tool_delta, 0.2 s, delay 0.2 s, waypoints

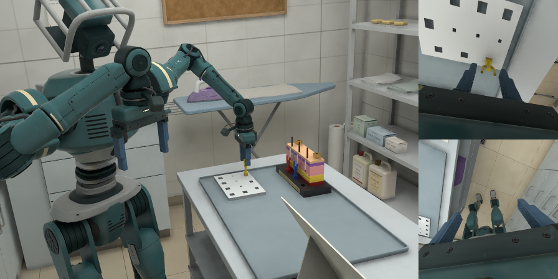R -167 344 898, 0 100 0, -65 0 -76, 110. L 99 641 1557, 0 100 0, -25 0 97, 45. Base. Camera 1573, -2 33 94, 100 6 0

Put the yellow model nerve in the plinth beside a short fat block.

R500500499 L499500499501499499476 B500500500
